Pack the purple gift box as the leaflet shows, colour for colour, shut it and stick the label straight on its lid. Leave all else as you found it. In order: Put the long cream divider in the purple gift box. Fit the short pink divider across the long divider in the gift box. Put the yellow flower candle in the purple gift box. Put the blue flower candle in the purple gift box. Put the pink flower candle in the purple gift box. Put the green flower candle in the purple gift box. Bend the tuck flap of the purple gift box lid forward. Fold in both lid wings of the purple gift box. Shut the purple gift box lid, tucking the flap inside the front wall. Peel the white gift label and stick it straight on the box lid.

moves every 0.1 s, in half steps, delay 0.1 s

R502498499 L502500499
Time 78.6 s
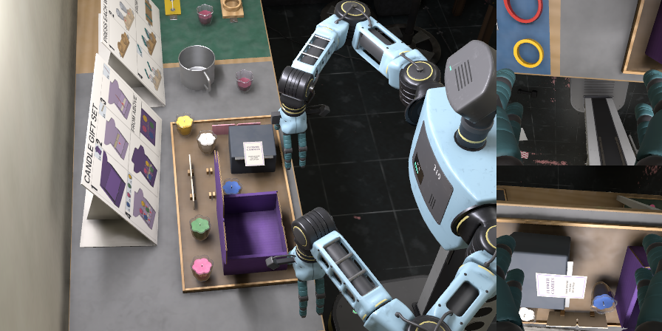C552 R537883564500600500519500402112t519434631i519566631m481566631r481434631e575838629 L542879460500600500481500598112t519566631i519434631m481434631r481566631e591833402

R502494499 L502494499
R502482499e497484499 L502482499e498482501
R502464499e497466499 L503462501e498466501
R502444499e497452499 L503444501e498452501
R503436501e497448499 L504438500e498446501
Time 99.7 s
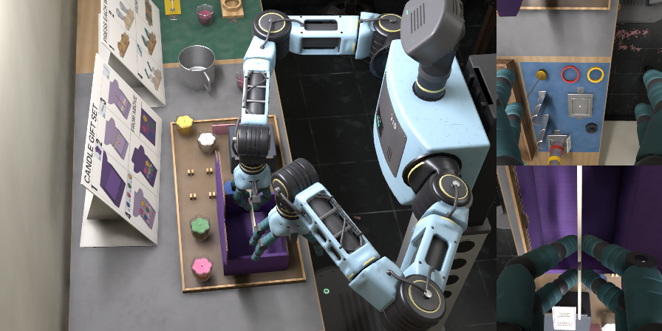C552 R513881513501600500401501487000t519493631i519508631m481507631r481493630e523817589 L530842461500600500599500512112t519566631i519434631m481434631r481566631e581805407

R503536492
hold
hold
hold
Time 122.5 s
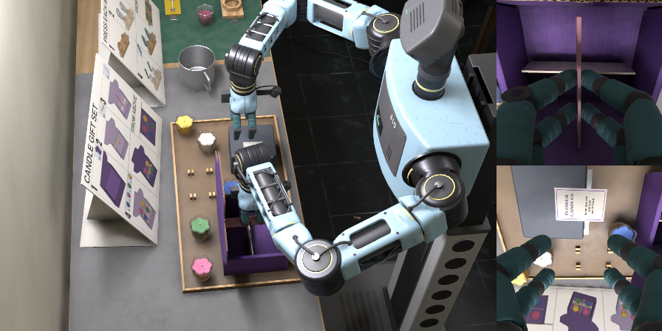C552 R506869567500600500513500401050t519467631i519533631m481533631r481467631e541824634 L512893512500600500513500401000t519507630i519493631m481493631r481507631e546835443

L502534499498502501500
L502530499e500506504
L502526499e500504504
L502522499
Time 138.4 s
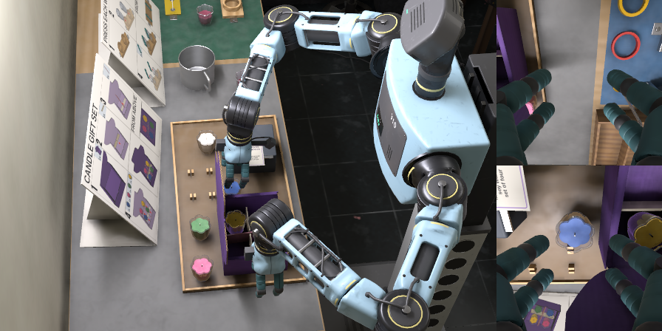C552 R501888544492600498513499401053t519465631i519535631m481535631r481466631e532833617 L520870457500600500513500401050t519533631i519467631m481467631r481533631e579820408

hold
hold
R502510504
R502522504502502499500
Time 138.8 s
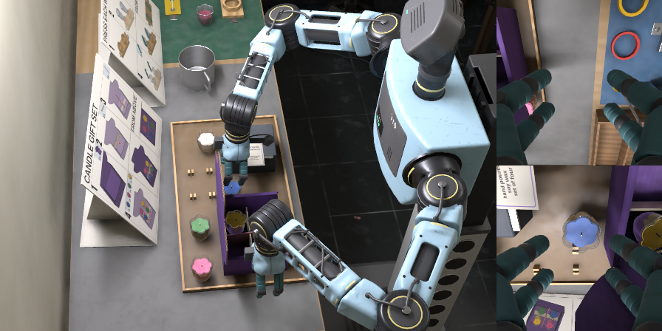C552 R500889545493600499513500401053t519465631i519535631m481535631r481466631e532833617 L520870457500600500513500401050t519533631i519467631m481467631r481533631e579820408

R502538504
R501548502
R501554502
R504556503
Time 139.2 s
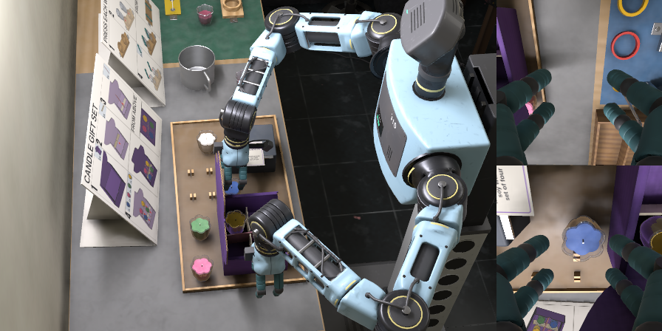C552 R500896545494600500512500401053t519465631i519535631m481535631r481466631e533836617 L520870457500600500513500401050t519533631i519467631m481467631r481533631e579820408

R504548503
R504540503
R503524501
hold
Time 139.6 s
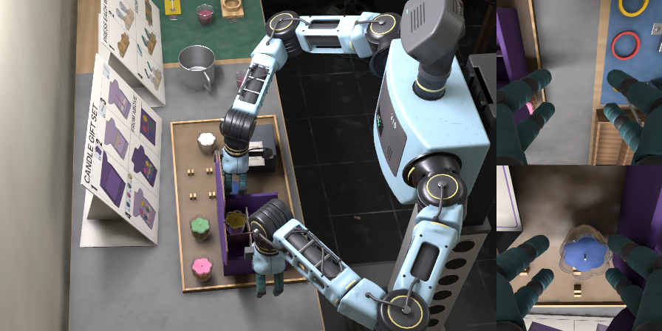C552 R501903546493600499512500401052t519465631i519534631m481535631r481466631e534838616 L520869457500600500513500401050t519533631i519467631m481467631r481533631e579820408

hold
Rt500505500i500496500m500495500r500505500
Ri500495500
Rm500495500
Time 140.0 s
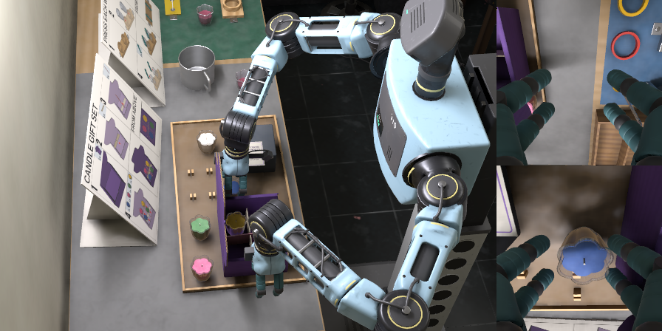C552 R501903546493600499512500401047t519469631i519532631m481532631r481468631e534839616 L520870457500600500513500401050t519533631i519467631m481467631r481533631e579820408

Rt500504500i500495500m500495500r500505500
Rt500504500i500495500m500495500r500505500
Rt500504500i500495500m500495500
Rt500504500i500495500m500495500r500505500
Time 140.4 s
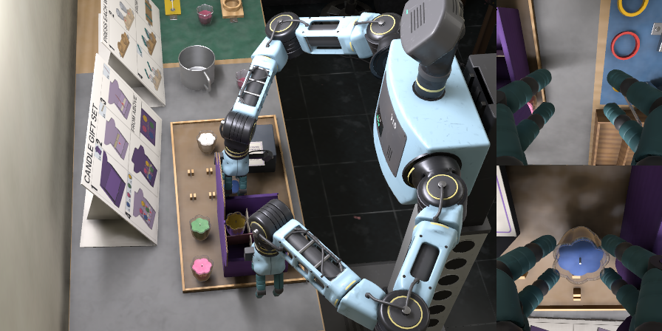C552 R501903545493600499512500401038t519473631i519527631m481528631r481473631e534839616 L520870457500600500513500401050t519533631i519467631m481467631r481533631e579820408

Rt500504500i500501500m500499500r500499500
Rt500502500i500495499m500495499r500505499
Rt500507499i500487497m500487497r500512497
Rt500511496i500479493m500479493r500520494
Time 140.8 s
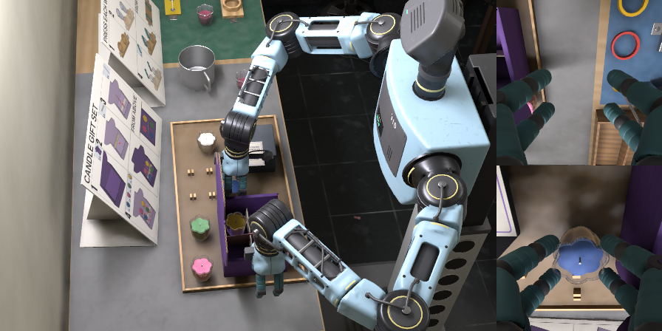C552 R501903545493600499512500401035t519475631i519525631m481527631r481474631e534839616 L520870457500600500513500401050t519533631i519467631m481467631r481533631e579820408

Rt500512496m500479493
Rm500481494r500519494
Ri500482494
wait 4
R500498500
hold
R502498499
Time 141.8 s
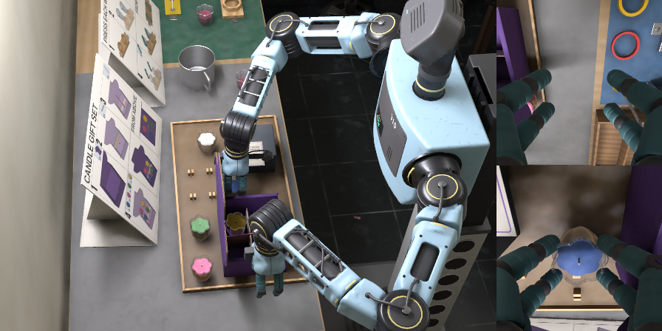C552 R500903545493600499512500401032t519475630i519524630m481525631r481475631e534839616 L520870457500600500513500401050t519533631i519467631m481467631r481533631e579820408

hold
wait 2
R501486502
R503472501
R504444498
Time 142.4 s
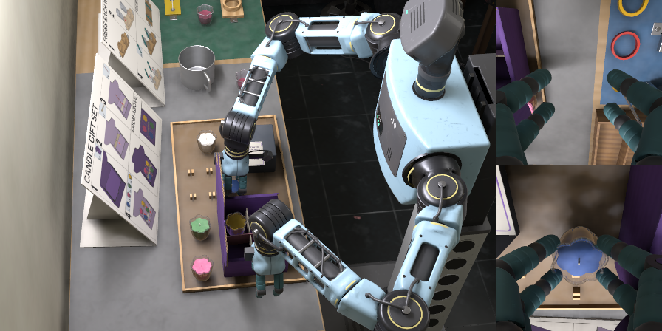C552 R500902545493600499512500401032t519475630i519524630m481525631r481475631e534838616 L520870457500600500513500401050t519533631i519467631m481467631r481533631e579820408

R508420494
R521400479e482462491
R534394461e477462476
R550408435e471472452
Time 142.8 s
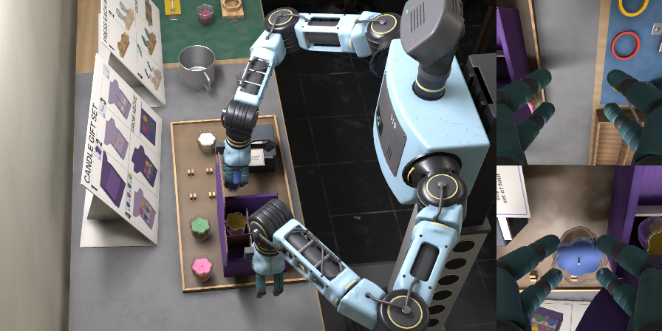C552 R503888542493600499512500401032t519475630i519524630m481525631r481475631e531833615 L520870457500600500513500401050t519533631i519467631m481467631r481533631e579820408

R560428414e470484430
R565452398e470490412
R563470388
R560480383
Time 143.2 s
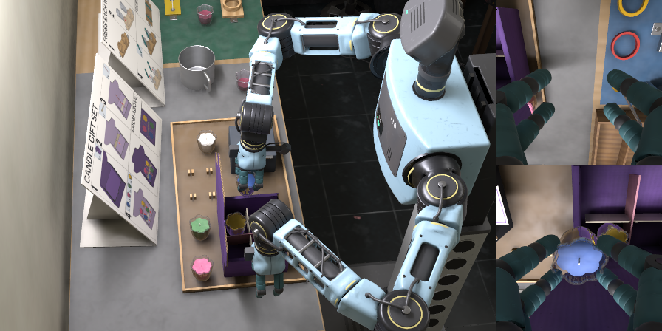C552 R512878527493600500512501401032t519475630i519524630m481525631r481475631e527831602 L520870457500600500513500401050t519533631i519467631m481467631r481533631e579820408

R557488382
R550504390
R542522405
R528534439
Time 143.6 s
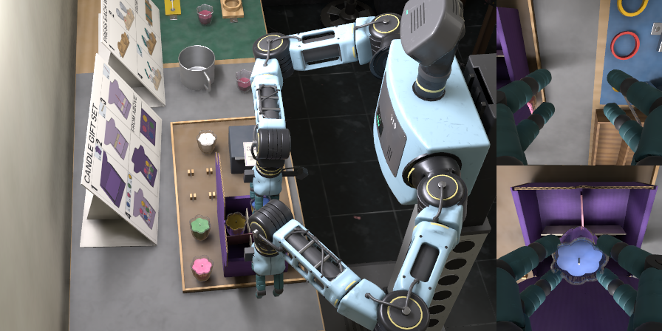C552 R520878508493600500512501401032t519475630i519524630m481525631r481475631e525831584 L520870457500600500513500401050t519533631i519467631m481467631r481533631e579820408

R516536470
R505526493
R503514501
hold
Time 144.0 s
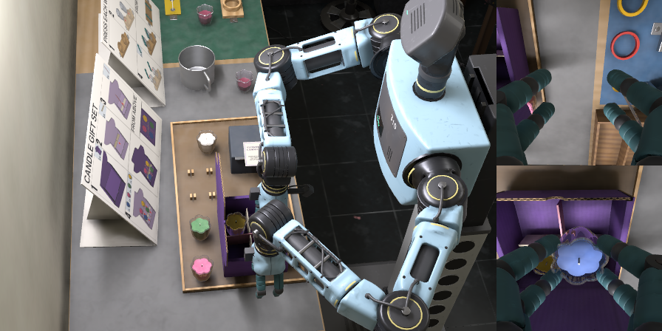C552 R522883504493600500512501401032t519475630i519524630m481525631r481475631e526834581 L520870457500600500513500401050t519533631i519467631m481467631r481533631e579820408

hold
hold
hold
R501508502
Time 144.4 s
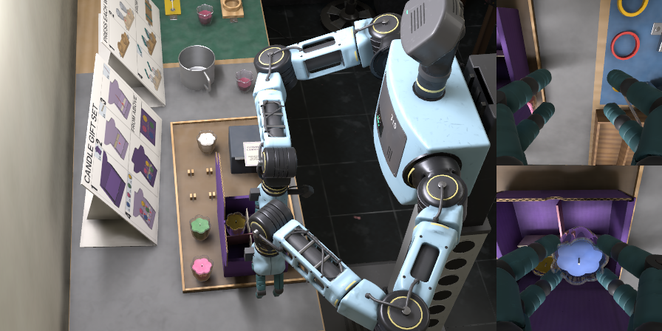C552 R522883504493600500512500401032t519475630i519524630m481525631r481475631e526834581 L520870457500600500513501401050t519533631i519467631m481467631r481533631e579820408

R501520502
R501540502
R502558504
R502568504
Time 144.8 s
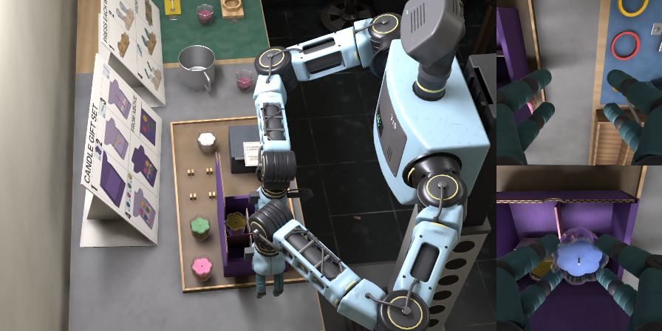C552 R522889504493600500512500401032t519475630i519524630m481525631r481475631e527836581 L520870457500600500513500401050t519533631i519467631m481467631r481533631e579820408

R504570503
R502560504
R504548503498498501500
R501534502
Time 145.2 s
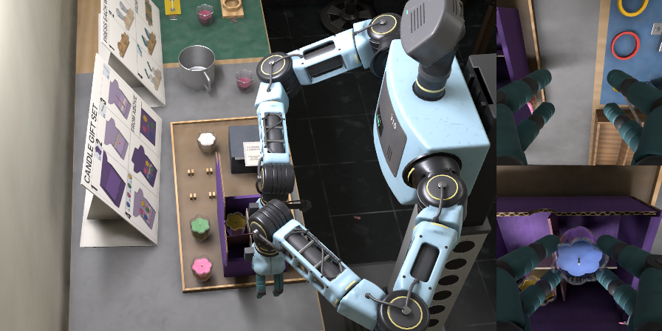C552 R522899504493600499512500401032t519475630i519524630m481525631r481475631e529841581 L520870457500600500513500401050t519533631i519467631m481467631r481533631e579820408

R501524502t499508498i501487496m501486496r501514496
R501512502t500503499i500495499m500495499r500505499
Rt500499500i500501500m500501500r500499500
Rt500497500i500503500m500503500r500497500
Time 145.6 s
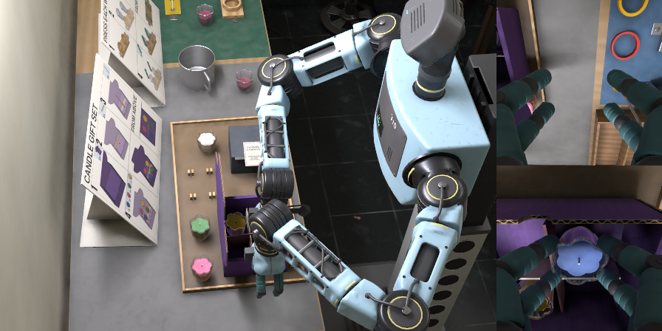C552 R522903504493600499513500401034t519474630i519525631m481526631r481474631e529842581 L520870457500600500513500401050t519533631i519467631m481467631r481533631e579820408

Rt500497500i500503500m500503500r500496500
hold
hold
Rm500501500
Rt500499500i500502500
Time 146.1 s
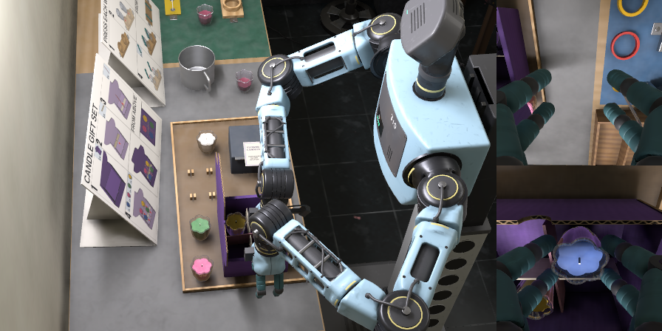C552 R522902504493600499513500401042t519471630i519529631m481529631r481470631e529842581 L520870457500600500513500401050t519533631i519467631m481467631r481533631e579820408

Rm500501500
Rt500498501i500502500m500501500
Ri500502500
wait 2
Rt499500500
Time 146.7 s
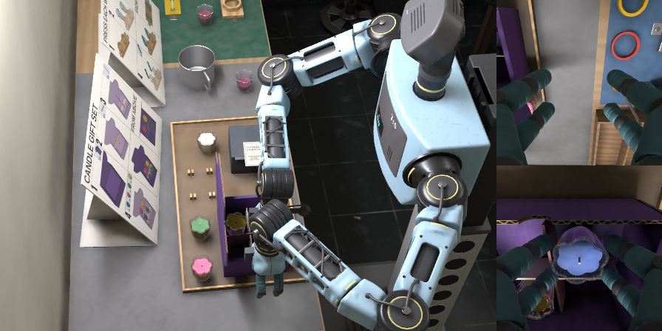C552 R522902504493600499513500401045t519469631i519530631m481530631r481470631e529842581 L520870457500600500513500401050t519533631i519467631m481467631r481533631e579820408

R503494501 L498498501500494500500t500502500i500498500m500498500r500502500
R503482501 L493496499500486500500
R502460504t500498500i500503500m500503500r500497500e490478503 L482492496497470499500t500502500
R498434510 L470488493497452499500
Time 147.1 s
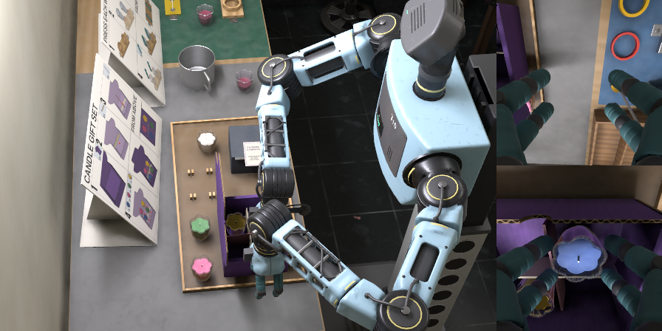C552 R522900504493600499513500401045t518469631i519531631m481530631r481470631e529841581 L519869457500600500520500402053t519534631i519466631m481466631r481535631e578820408

R496424522 L457484490496436500500
R494428537t500499500 L450482489496424500500
R488440557 L445478489494420501500
R483450578 L445474492494418501500
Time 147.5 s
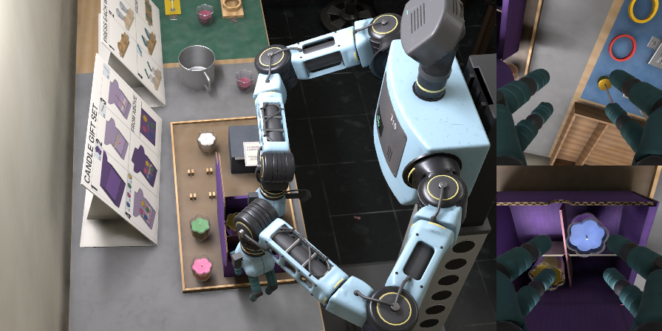C552 R521889509493600499513499401049t518467631i519533631m481532631r481468631e526836586 L511867454501600498556498417053t519535631i519465631m481465631r481535631e572820411

R478456598 L446470496494424501500e455488527
R473460616 L453472501496432502500
R472462623 L453474505496434502500
R472462628501500497500 L450478512494430501500
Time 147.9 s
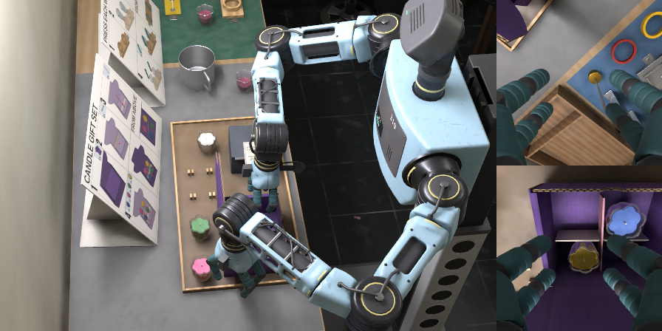C552 R516882526493600498513499401049t518467631i519533631m481533631r481468631e527833603 L502862454502600496584496446053t519535631i519465631m481465631r481535631e565818415

R474466618503500496500 L442486518494424501500
R477470601503502496500 L437498527494420501500
R478474594503502496500 L432508534494418501500
R478472594502502495500 L432516538494418501500
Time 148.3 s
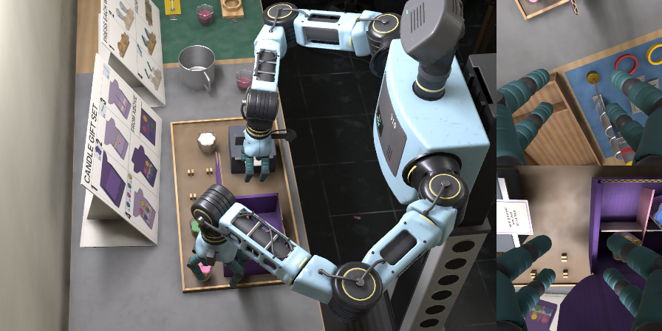C552 R512876543494600499512499401049t518467631i519533631m481533631r481468631e532829618 L492861457505600495599494488053t519535631i519465631m481465631r481535631e556818424

R477470601503500492500 L431522541494416501500
R476466604503500492500e539470570 L435526544495416503500e444500580
R479470593503500492500 L440530546495416503500
R486476570 L449532546495418503500
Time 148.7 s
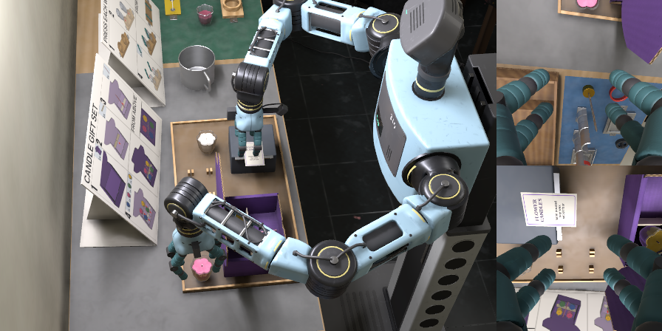C552 R508871559498600499512500401049t518467631i519533631m481533631r481468631e538825630 L481865464508599495593494535053t519535631i519465631m481465631r481535631e547818436

R491484545 L463540547495418503500
L478548549494416501500
L493554553494416501500
L508562556495416503500
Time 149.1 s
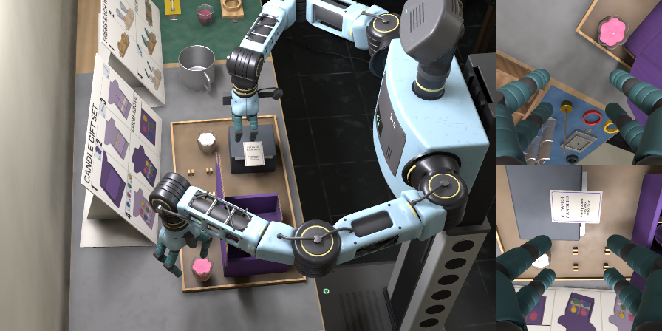C552 R507870565500600500512500401049t518467631i519533631m481533631r481468631e541824633 L476873472511599496567496574053t519535631i519465631m481465631r481535631e542821447

L524566557495418503500
L538570559495420503500e505540502
L544564552496432502500e508534494
L539552538497448499500
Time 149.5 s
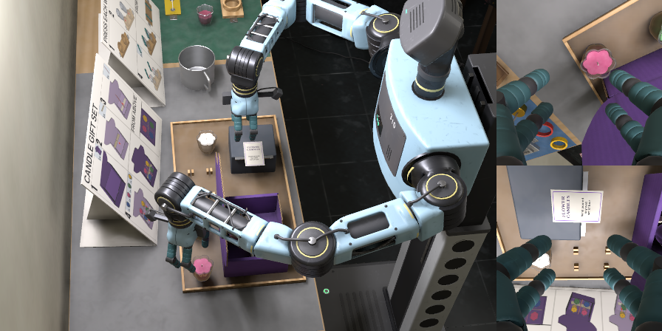C552 R507870565500600500512500401049t518467631i519533631m481533631r481468631e541824633 L480884482511599497528500596053t519535631i519465631m481465631r481535631e542827448

L530534523500466500500
L517516512500482500500
hold
hold
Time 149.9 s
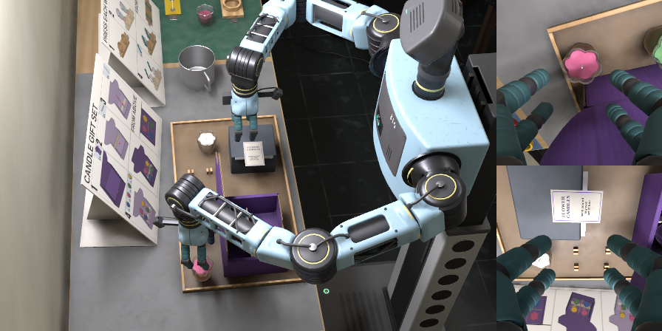C552 R507870565500600500512500401049t518467631i519533631m481533631r481468631e541824633 L483888485512599498514500599053t519535631i519465631m481465631r481535631e543830447

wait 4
R504500498
hold
hold
L503508501
L503520501
L504540503
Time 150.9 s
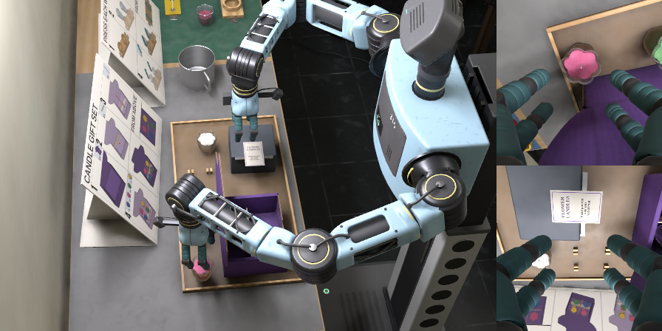C552 R507870565500600500512500401049t518467631i519533631m481533631r481468631e541824633 L483889485512599498514500599053t519535631i519465631m481465631r481535631e543830447

L504554503
L502560504500502500500
L502556504
L504548503
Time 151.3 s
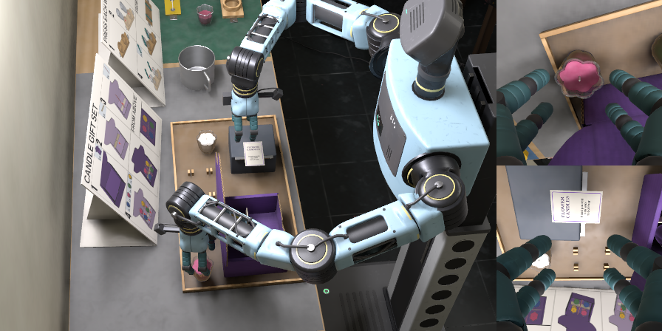C552 R507870565500600500512500401049t518467631i519533631m481533631r481468631e541824633 L483898486512599498514500599053t519535631i519465631m481465631r481535631e544834450

L504536500
L504522498
hold
L502502499
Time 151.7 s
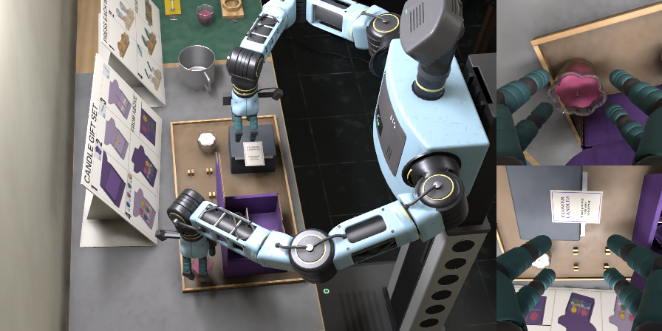C552 R507870565500600500512500401049t518467631i519533631m481533631r481468631e541824633 L484903486512599498514500599053t519535631i519465631m481465631r481535631e544836451

Lt500495500i500505500m500505500r500495500
hold
Lt500495500i500505500m500505500r500495500
Lt500495500i500505500m500505500r500495500
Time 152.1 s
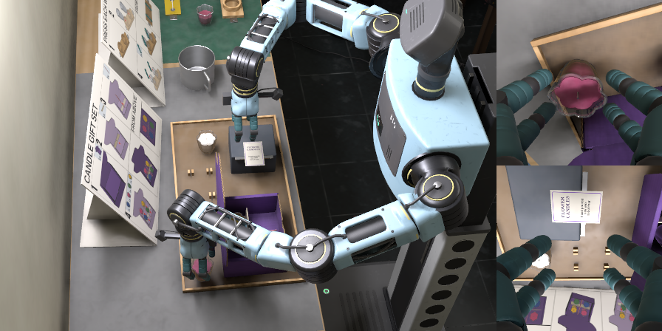C552 R507870565500600500512500401049t518467631i519533631m481533631r481468631e541824633 L483903486512599498514500599045t519530631i519469631m481469631r481531631e544836451

Lt500495500i500505500m500505500r500495500
Lt500495500i500505500m500506500r500495500
Lt500495500i500505500m500506500r500495500
Lt500499500i500501500m500501500r500499500
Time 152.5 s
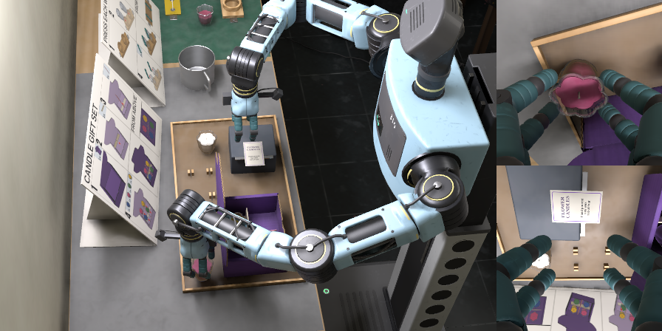C552 R507870565500600500512500401049t518467631i519533631m481533631r481468631e541824633 L483903486512599498514500599036t519525631i519473632m481473632r481527631e544836451

Lt500496499i500508498m500508498r500492498
Lt500491497i500516495m500516495r500484496
Lt500487496i500521493m500522493r500479494
Lm500520493
hold
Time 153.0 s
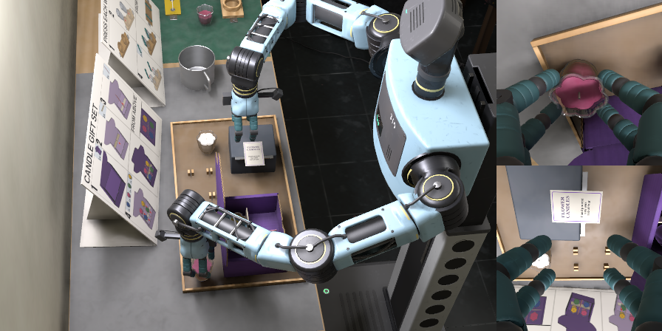C552 R507870565500600500512500401049t518467631i519533631m481533631r481468631e541824633 L483903486512599498514500599033t519524630i519475631m481475631r481525631e544836451

Lr500481494
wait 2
L504486498
L504470498
L501440497500504500500
L500414496500512500500
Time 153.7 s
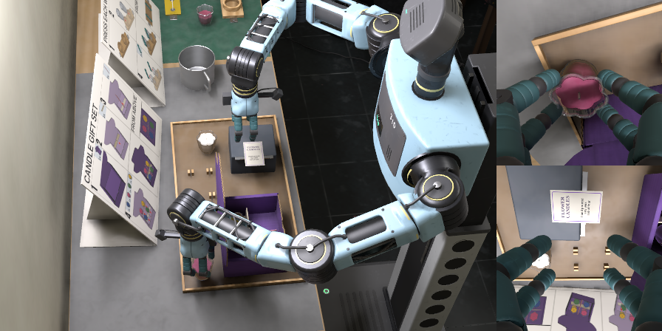C552 R507870565500600500512500401049t518467631i519533631m481533631r481468631e541824633 L483901486512599498514500599033t519524630i519475631m481475631r481525631e544835450

L494394487500534500500
L490386480500554500500e487444493
L486384476500570500500e486440498
L487386473499578498500e490436498
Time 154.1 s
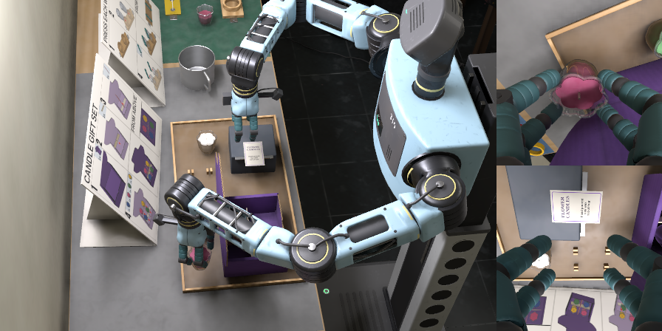C552 R507870565500600500512500401049t518467631i519533631m481533631r481468631e541824633 L482884484511599496534500594033t519524630i519475631m481475631r481525631e542827448

L488386472500580500500
L492388475500580500500
L504392478500580500500
L518396482499580498500
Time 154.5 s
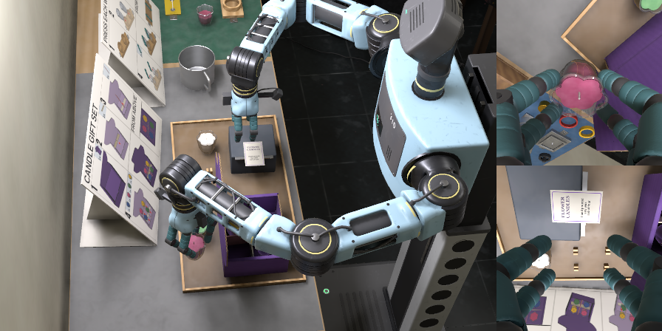C552 R507870565500600500512500401049t518467631i519533631m481533631r481468631e541824633 L480866479508599491571500570033t519524630i519475631m481475631r481525631e542817446

Re499502498 L534404487499578498500e513446469
L546414493499574498500e522438460
L555428497500568500500e527440455
L561442501500564500500e530446456
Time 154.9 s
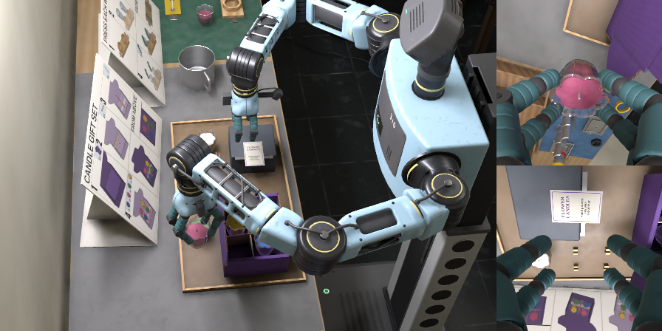C552 R507870565500600500512500401049t518467631i519533631m481533631r481468631e541824633 L484851478503599488594501533033t519524630i519475631m481475631r481525631e545808439

L570454505499566498500e532456457
L579466510499570498500e532470457
L588486514501576497500e533490454
L591506517501578497500e533504454
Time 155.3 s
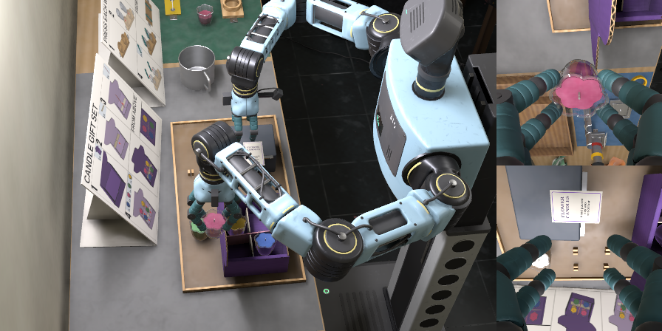C552 R507870565500600500512500401049t518467631i519533631m481533631r481468631e541824633 L495843478498599487600501495033t519524630i519475631m481475631r481525631e551803431

L590528520501580497500e530514458
L586548524499580498500
L572562533499580498500
L552574541501580497500
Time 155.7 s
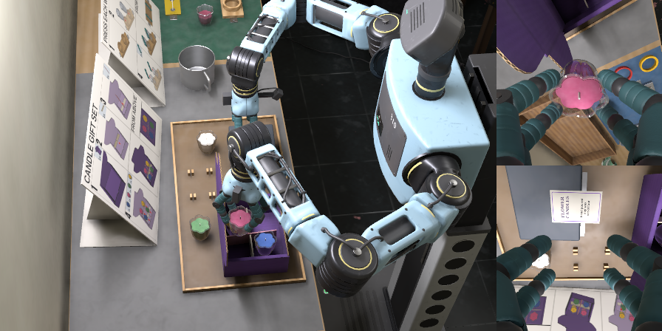C552 R507870565500600500512500401049t518467631i519533631m481533631r481468631e541824633 L509848482493599489587501451033t519524630i519475631m481475631r481525631e555805425

L527584549501580497500
L502590557501582497500
L483596564500582500500
L469600567500580500500
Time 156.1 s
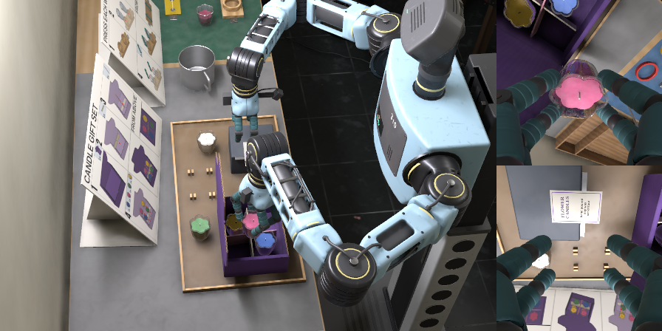C552 R507870565500600500512500401049t518467631i519533631m481533631r481468631e541824633 L512861490490599493557500418033t519524630i519475631m481475631r481525631e553812427

L466600566501574502500r500480493
L467594559503566501500
L478576540503546501500
L490554521
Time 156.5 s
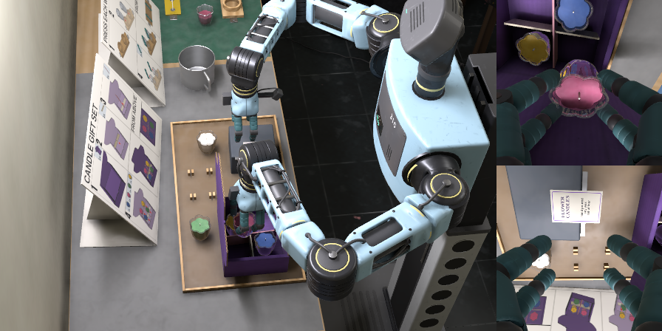C552 R507870565500600500512500401049t518467631i519533631m481533631r481468631e541824633 L507878500489599497519500402033t519524630i519475631m481475631r481525631e548819434

L499532507
hold
L502504499
hold
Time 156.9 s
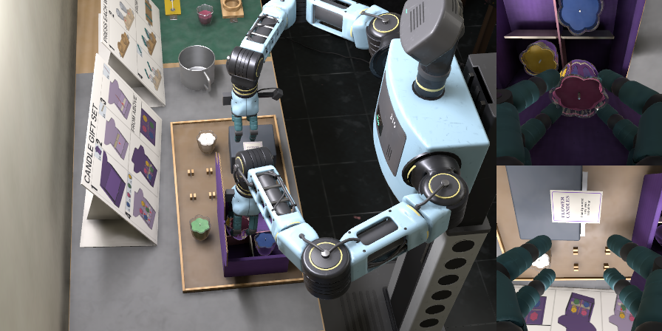C552 R507870565500600500512500401049t518467631i519533631m481533631r481468631e541824633 L506883502488599499512500401033t519524630i519475631m481475631r481525631e548821435

hold
L502508499
L502520499
L502540499498500501500
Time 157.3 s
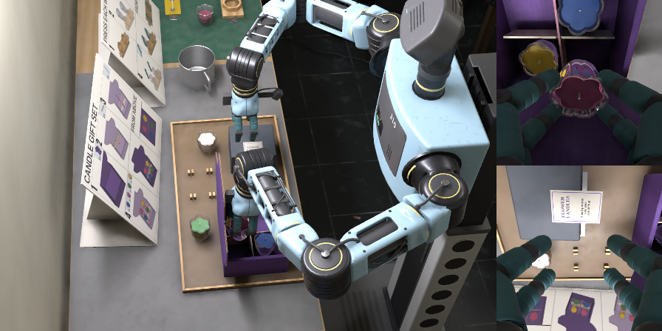C552 R507870565500600500512500401049t518467631i519533631m481533631r481468631e541824633 L506885502488599499512500401033t519524630i519475631m481475631r481525631e548822435

L500558500
L502568499
L502570499
L504560498
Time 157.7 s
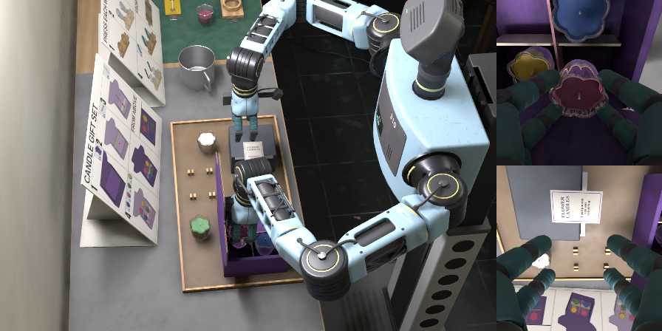C552 R507870565500600500512500401049t518467631i519533631m481533631r481468631e541824633 L506895502488599498512499401033t519524630i519475631m481475631r481525631e548826437

L502546499
L502532499
L502524499t500492498i500514496m500514496r500485495
Lt500497499i500505499m500505499r500495499
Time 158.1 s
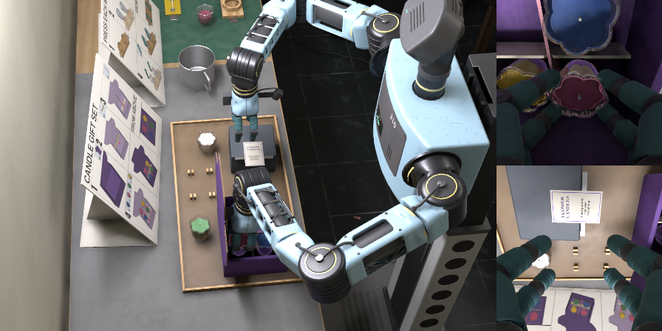C552 R507870565500600500512500401049t518467631i519533631m481533631r481468631e541824633 L505902502488599498512500401033t519524630i519475631m481475631r481525631e548830438

Lt500501500i500499500m500499500r500501500
L504502498t500503500i500497500m500497500r500503500
Lt500503500i500496500m500497500r500503500
Li500497500
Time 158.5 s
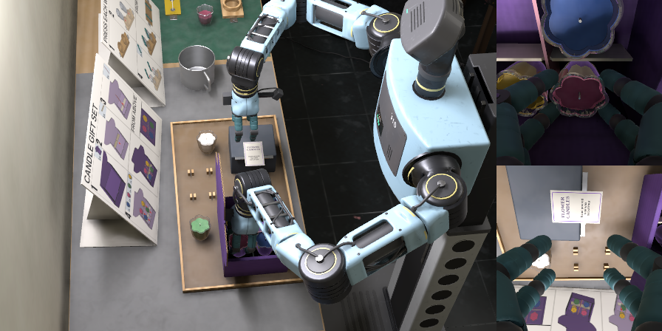C552 R507870565500600500512500401049t518467631i519533631m481533631r481468631e541824633 L506902502488599498512500401038t519527630i519473630m481473631r481529631e548830438

Lm500498500
Li500497501m500499500
Li500496501
hold
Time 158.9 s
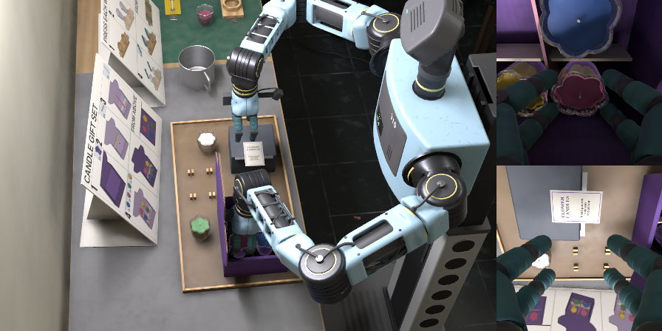C552 R507870565500600500512500401049t518467631i519533631m481533631r481468631e541824633 L506902502488599498512500401039t519528630i519473630m481471631r481529631e548830437

Li500496501
Li500495501
hold
Li500495501
Li500495501
